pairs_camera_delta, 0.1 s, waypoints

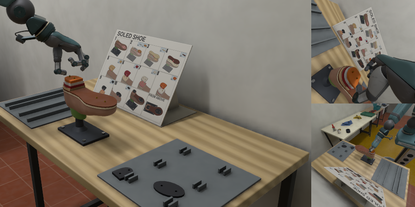R -250 -92 1109, 27 96 8, 74 -26 62, 31, tips 16 15 108, 16 78 108, 6 44 74. Base. Camera 1306, 0 -93 -37

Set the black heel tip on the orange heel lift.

position x=+29 y=-12 z=-33 rotation rx=+5.5 ry=+8.5 rz=+4.6 grip=+1 thumb thumb_x=-1 thumb_y=+1 thumb_z=+0 index index_x=+0 index_y=+0 index_z=+0 middle middle_x=+0 middle_y=+0 middle_z=+0 | base forward=-1 left=+0 turn_left=+0.0
